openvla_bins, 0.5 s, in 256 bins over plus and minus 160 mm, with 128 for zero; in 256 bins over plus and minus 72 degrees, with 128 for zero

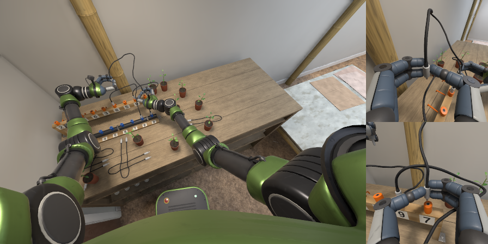R -259 -197 885, -58 -68 46, 81 -54 22, 4, tips 0 -10 127, 12 11 130, -12 11 131. L -398 -245 802, 52 -65 56, 84 50 -20, 6, tips 0 11 129, 12 -11 130, -12 -11 130. Base. Camera 1707, 0 -51 -86

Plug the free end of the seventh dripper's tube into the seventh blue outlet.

130 130 132 127 128 128 0 128 128 128 128 128 128 128 128 128 128 128 128 128 128 128 0 128 128 128 128 128 128 128 128 128 128 128 128
